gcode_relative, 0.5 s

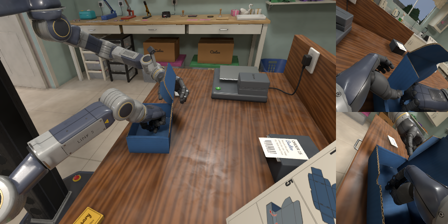R 467 9 16, 8 14 -99, 46 87 16, 0, tips 15 50 115, 25 46 124, 5 46 123, -10 42 60, -21 40 55. L 535 95 104, 1 -94 -34, -100 -1 0, 62, tips 15 -4 124, 21 -81 126, 4 -81 126, -12 -82 121, -27 -84 109. Base. Camera 589 -541 448, -10 84 -54, 100 9 -4

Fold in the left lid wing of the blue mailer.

T2 G91 G1 X-19.8 Y68.3 Z3.4 A0.0 B0.0 C0.0 S59.2
